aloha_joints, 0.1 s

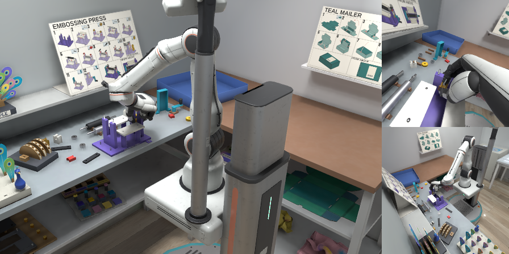R joints -14 -2 134 -78 68 130, 516 -72 80, 35 -11 -93, -1 -99 12, 14, tips 22 49 176, 34 86 178, 9 84 177, -14 61 80, -31 59 72. Torso joints 401. Base. Camera -752 971 889, 60 -66 -46, -73 -68 2
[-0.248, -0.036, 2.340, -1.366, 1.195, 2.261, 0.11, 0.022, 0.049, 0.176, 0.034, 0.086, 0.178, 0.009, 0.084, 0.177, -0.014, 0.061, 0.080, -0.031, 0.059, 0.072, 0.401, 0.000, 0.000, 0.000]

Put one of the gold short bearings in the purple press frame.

[-0.248, -0.033, 2.344, -1.369, 1.190, 2.272, 0.00, 0.024, 0.065, 0.171, 0.032, 0.078, 0.175, 0.009, 0.077, 0.174, -0.015, 0.061, 0.079, -0.031, 0.059, 0.072, 0.401, 0.000, 0.000, 0.000]
